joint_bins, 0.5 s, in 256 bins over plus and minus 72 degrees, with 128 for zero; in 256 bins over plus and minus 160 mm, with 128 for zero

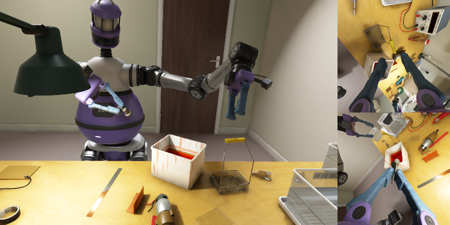R joints 88 -5 -65 46 -76 55 -163, 630 186 210, 16 86 -49, 50 -50 -71, 2. L joints 81 49 -32 52 69 -89 87, 662 532 217, 59 -23 -77, 81 14 57, 36. Torso joints 47. Camera 1204 307 386, -95 5 -31, 4 100 4

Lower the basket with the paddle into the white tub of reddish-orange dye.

128 128 128 128 128 128 128 1 127 126 128 125 126 132 127 91 128
